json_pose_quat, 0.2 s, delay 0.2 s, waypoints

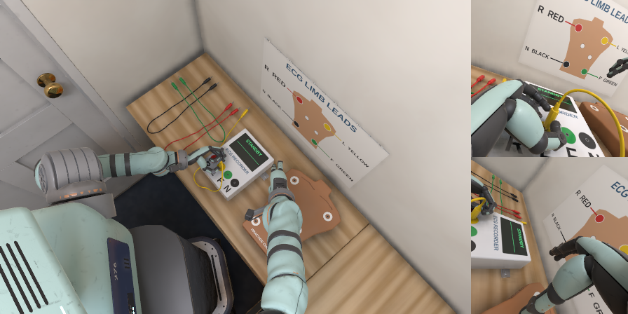R 452 198 152, 6 16 -99, 32 93 17, 81, tips 13 -10 103, 18 89 104, 3 90 105. L 319 312 73, 69 -63 -35, -69 -72 -7, 10, tips 15 -23 91, 14 -55 92, 6 -36 58. Base. Camera 317 -25 1056, 5 34 -94, 97 -23 -3
{"right": {"position": [0.452, 0.198, 0.152], "rotation": [0.015, 0.163, 0.983, 0.085], "gripper": 0.081, "thumb": [0.013, -0.010, 0.103], "index": [0.018, 0.089, 0.104], "middle": [0.003, 0.090, 0.105]}, "left": {"position": [0.319, 0.312, 0.073], "rotation": [0.189, 0.753, -0.324, 0.540], "gripper": 0.010, "thumb": [0.015, -0.023, 0.091], "index": [0.014, -0.055, 0.092], "middle": [0.006, -0.036, 0.058]}, "base": [0.000, 0.000, 0.000]}

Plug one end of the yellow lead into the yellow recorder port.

{"right": {"rotation": [0.013, 0.169, 0.982, 0.082]}, "left": {"position": [0.305, 0.326, 0.081], "rotation": [0.192, 0.752, -0.321, 0.542], "thumb": [0.015, -0.023, 0.090], "middle": [0.006, -0.037, 0.061]}}
